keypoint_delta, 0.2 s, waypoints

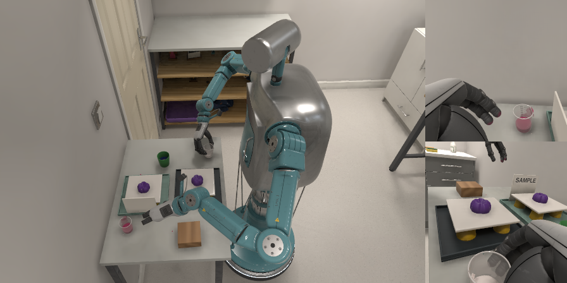R -31 1068 1025, 38 84 -39, -67 -4 -74, 37, tips 16 17 124, 21 71 125, 4 69 126. L -213 960 603, -32 83 45, 84 3 54, 65, tips 15 -7 125, 22 -86 126, 4 -86 126. Base. Camera 1118, 0 70 71, 100 1 0

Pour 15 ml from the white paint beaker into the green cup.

R500508500491500489510501510t501520496i499488497m501492497 L500500500503500502496499498t500501500i500500500m500500500 B500500500
